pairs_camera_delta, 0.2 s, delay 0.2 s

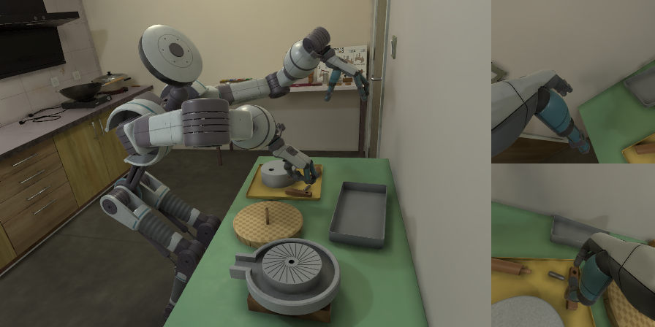R 216 74 1270, 22 84 49, 73 19 -65, 16, tips 24 33 134, 26 83 135, 8 55 93. L 405 -270 1353, 10 90 42, -95 -3 31, 119, tips 22 14 152, 30 -130 154, 6 -130 154. Camera 678, -10 -90 -42

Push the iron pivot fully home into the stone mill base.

R: position x=+16 y=+9 z=+24 rotation rx=+0.6 ry=+1.5 rz=-0.2 grip=+1 thumb thumb_x=+0 thumb_y=-1 thumb_z=+0 index index_x=-1 index_y=+0 index_z=+0 middle middle_x=+0 middle_y=+0 middle_z=+0 | L: position x=+0 y=+0 z=+0 rotation rx=-0.1 ry=+0.0 rz=+0.0
